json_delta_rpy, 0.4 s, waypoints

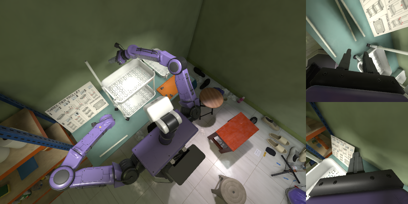R 735 -110 479, 63 63 -45, 71 -70 0, 0. L 454 178 278, 43 1 -90, 71 -63 32, 36. Base. Camera -21 129 1259, 34 -28 -90, -67 -74 -2

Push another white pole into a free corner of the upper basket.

{"right": {"position": {"x": 0.2, "y": -0.2, "z": -0.1}}, "left": {"position": {"x": -56.7, "y": 40.0, "z": -109.0}, "rotation": {"roll": -13.5, "pitch": 19.4, "yaw": 15.1}}}
